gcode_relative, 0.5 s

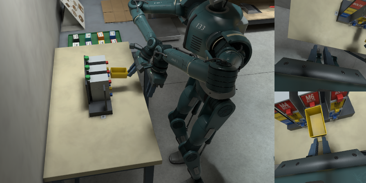R 418 -70 986, 62 0 -79, 0 -100 0, 15. L 372 199 1079, 25 0 -97, -1 -100 -1, 22. Base. Camera 584 1057 1875, -13 -73 -67, -98 18 0

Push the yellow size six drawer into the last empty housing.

T1 G91 G1 X9.7 Y-0.7 Z-17.4 A-0.1 B0.8 C0.0 S7.4
